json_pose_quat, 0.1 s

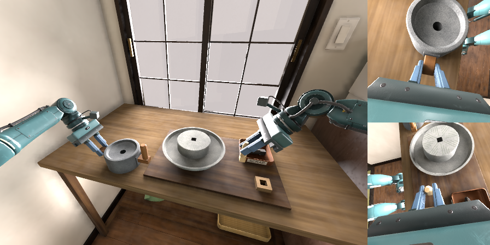R 486 -137 135, 6 60 -80, 99 -11 0, 18. L 516 397 36, -6 -52 -85, -99 13 0, 28. Base. Head 7 32. Camera 118 11 447, 84 11 -53, 13 -99 0
{"right": {"position": [0.486, -0.137, 0.135], "rotation": [0.215, -0.705, -0.633, -0.236], "gripper": 0.018}, "left": {"position": [0.516, 0.397, 0.036], "rotation": [0.202, 0.636, -0.723, 0.179], "gripper": 0.028}, "base": [0.000, 0.000, 0.000], "head": [0.128, 0.557]}

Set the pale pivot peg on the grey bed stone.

{"right": {"position": [0.507, -0.095, 0.151], "rotation": [0.214, -0.705, -0.632, -0.239], "gripper": 0.000}, "left": {"position": [0.516, 0.397, 0.035], "rotation": [0.200, 0.635, -0.724, 0.180], "gripper": 0.000}}
